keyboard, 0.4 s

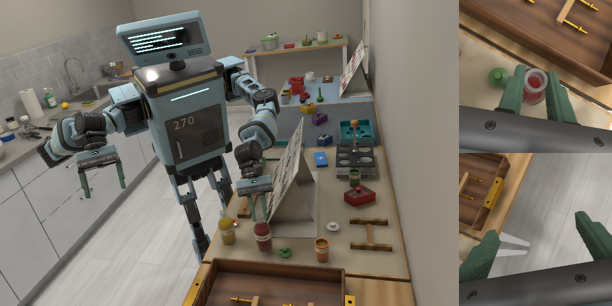R -451 483 844, 16 77 -62, -96 -1 -27, 90. L -24 671 859, 3 73 -68, -100 0 -3, 24. Base. Camera 1682, -8 45 89, 98 17 0

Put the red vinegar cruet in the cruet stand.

L> d12 r86 w9 q9 x9
